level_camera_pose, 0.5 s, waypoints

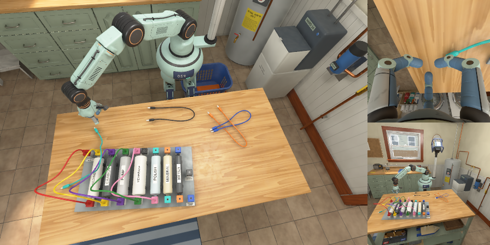R -455 877 452, -7 100 5, -47 1 -88, 27, tips 0 -22 133, 19 10 133, -19 10 133. Base. Camera 937, 4 90 44, 100 -4 0
R386719363493600505453501412027t500500500i500500500m500500500 B500500500

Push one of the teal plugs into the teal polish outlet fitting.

R386725347513598485420501440027t500499500i500501500
